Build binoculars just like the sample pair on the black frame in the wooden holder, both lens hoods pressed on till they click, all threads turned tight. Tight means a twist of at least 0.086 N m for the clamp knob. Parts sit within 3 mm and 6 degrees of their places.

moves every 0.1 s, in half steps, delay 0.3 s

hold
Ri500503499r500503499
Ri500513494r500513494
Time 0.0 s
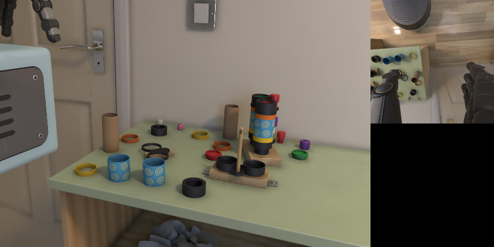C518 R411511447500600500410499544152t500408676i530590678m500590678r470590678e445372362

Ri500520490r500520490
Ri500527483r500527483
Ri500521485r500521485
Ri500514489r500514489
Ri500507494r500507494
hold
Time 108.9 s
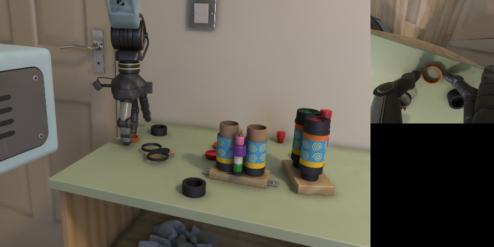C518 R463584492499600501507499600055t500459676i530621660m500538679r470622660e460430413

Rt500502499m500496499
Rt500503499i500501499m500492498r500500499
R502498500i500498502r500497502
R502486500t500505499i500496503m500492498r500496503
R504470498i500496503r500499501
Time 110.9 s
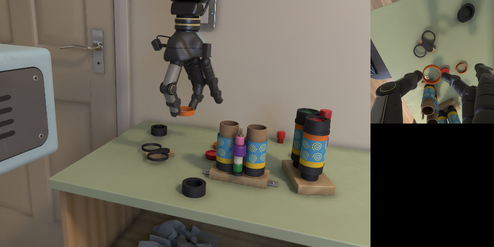C518 R504552458500600501563499578044t500464676i530606671m500532678r470608670e473398388

R570480440500524500500
R557496452500516500500
R539510467
R520526483498502500500
R508528496
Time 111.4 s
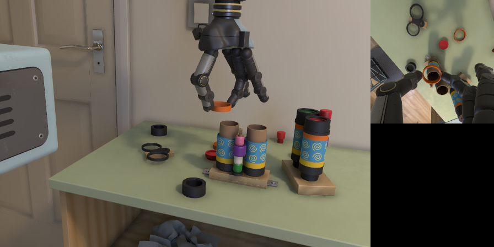C518 R524545441500600501582500558044t500464676i530606671m500532678r470608670e479391378

R502518498
hold
hold
hold
R496504502
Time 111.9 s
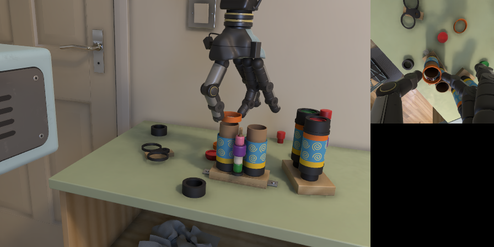C518 R528550438499600500583500556044t500464676i530606671m500532678r470608670e484393378

R494508502
R496510502
R500510500
R500510500
R500514500
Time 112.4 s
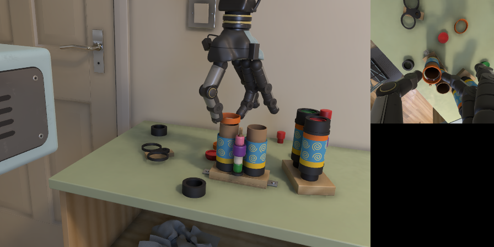C518 R527551438500600500583500556044t500464676i530606671m500532678r470608670e483393379

R500520500
R500526500t500504499m500495499r500505497
R500526498t500501500m500499500r500502499
R500522500t500499500m500501500r500499500
R500510500t500498500m500502500r500498501
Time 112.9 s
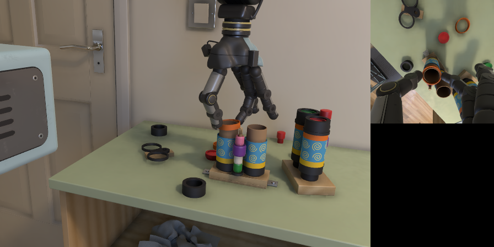C518 R527555439500600500583500556043t500465676i530606671m500531678r470608670e484395380

Rt500498500r500498501
Rt500498500m500501500r500497502
Rt500496500m500503500
Rt500493500i500506496m500507500r500504497
Rt500495500i500512492r500513491
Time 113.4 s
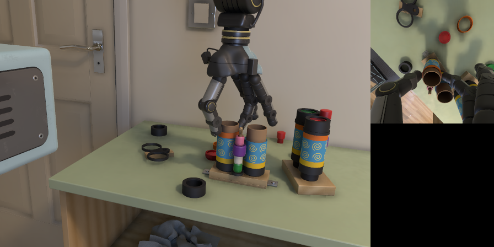C518 R527558439500600500583500556047t500463676i530606671m500533678r470607670e486398382

Ri500514490r500514490
R500498500t500499500i500511491r500512490
R500486500i500507494r500507494
R500472500t500498500i500505496m500502500r500505496
R500456500
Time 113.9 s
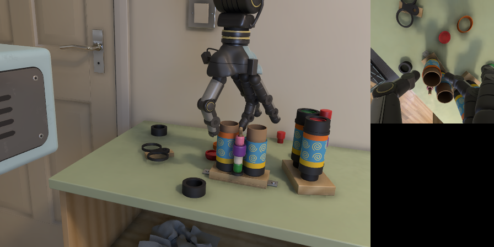C518 R527558439500600501583500556059t500458676i530618663m500540678r470618663e486398382

R500448504500502500500i500501499r500504496
R501460518500508500500r500502498
R503478534500514500500i500501499
R504504554500528500500
R504520572500542500500i500504496
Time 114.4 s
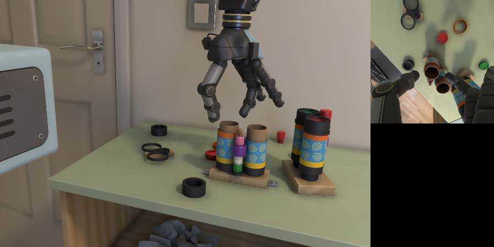C518 R527549439500600501583500555062t500456676i530623658m500542678r470624658e483393379

R505536586500554500500i500503497
R505544592500562500500
R505552592500564498500
R505554590500564498500
R503558586502562498500
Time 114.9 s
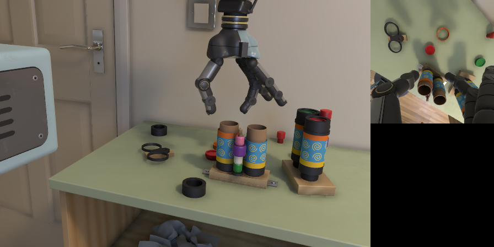C518 R528552456499600500597501523062t500456676i530623659m500542678r470624657e479401388

R504562580502560498500
R504562562502548498500
R501560544502534500500
R503548522504518500500
R502534506
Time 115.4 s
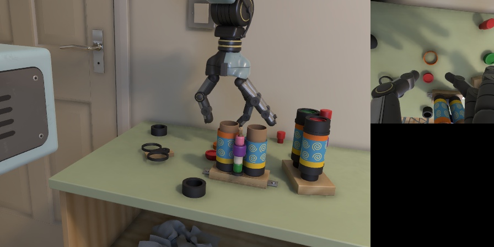C518 R529567479499600500594500467062t500456676i530623659m500542678r470624657e474424407

R500516500
hold
hold
hold
hold
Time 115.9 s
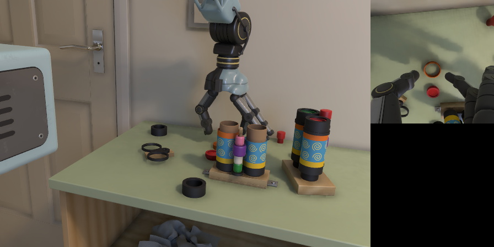C518 R529577483499600501590501456062t500456676i530623659m500542678r470624657e474436412

R500512500
R500524500
R500532500
R502528500t500502500i500502498m500498500
R502522498t500505500m500495500
R500514500m500495500
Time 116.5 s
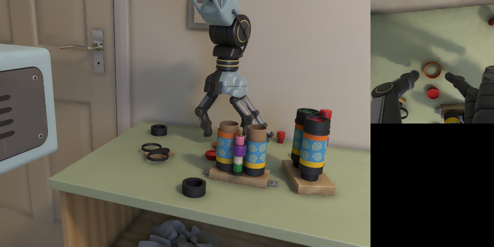C518 R529579483499600501590501456062t500456676i530623659m500542678r470624657e475437412

R500506500t500505500m500495500
Rt500505500m500495500
Rt500505500m500495500
Rt500505500m500495500
Rt500505500m500494500
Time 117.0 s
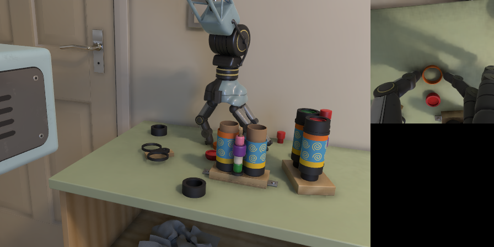C518 R529584483499600501590501456053t500460676i530622660m500537678r470624657e476440413

Rt500502500m500496499r500499501
R500498500t500503499i500499501m500493498r500494505
R500486500i500496503r500493506
R500470500500502500500t500505499i500495504m500493499r500492506
R500448498500506500500i500496503r500492506
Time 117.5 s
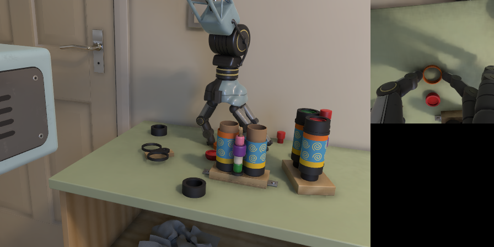C518 R529584483500600501590501456045t500465676i530621660m500533678r470624658e476440413

R500432496500510500500i500494504r500492506
R502414492500520500500r500492505
R504406484498530500500i500494504m500493498r500494504
R507404472498536500500i500494504r500496503
R511412456498538500500
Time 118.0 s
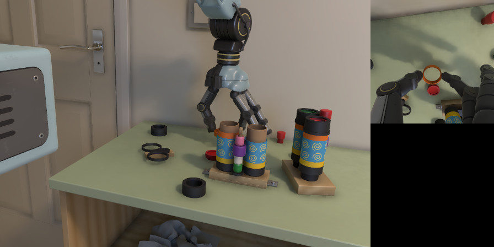C518 R530572483500600502587501451044t500465676i530614666m500533678r470612667e474433411

R516426437500538500500
R520442421500538500500i500498501r500500499
R523460409498538502500
R525474403498536502500i500499501m500494499r500500499
R525488401498536500500r500499501
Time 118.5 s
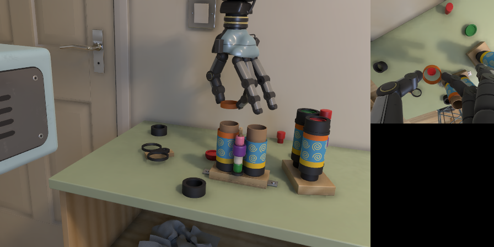C518 R532550471500600502566501425043t500465676i530607670m500532678r470607671e468416404

R527494401498536500500
R523498405498532500500i500500499
R521504415498526500500
R516508433498516500500
R513514454498508500500i500500501
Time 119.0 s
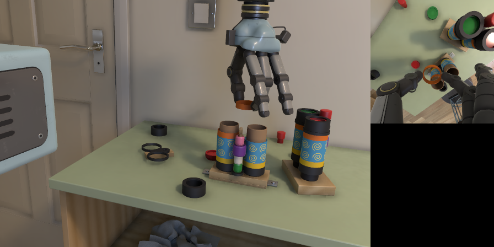C518 R539545446500600501538501407044t500465676i530606671m500532678r470606671e467403394

R507518476
R502520492
R500514500500500500500i500501499
Ri500503498
hold
